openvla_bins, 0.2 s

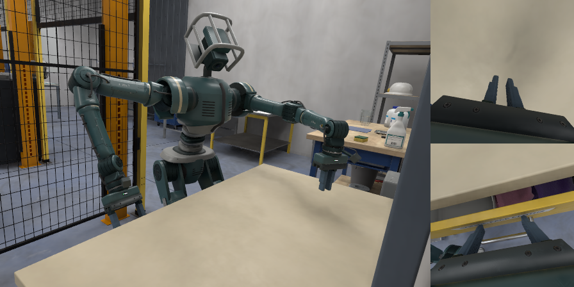R -257 263 845, 38 91 -13, -60 14 -79, 80. L 391 154 964, -8 97 24, -93 1 -36, 18. Base. Camera 568, 8 -97 -24

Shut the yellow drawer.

129 128 127 128 128 128 185 128 128 128 128 128 128 42 128 128 128
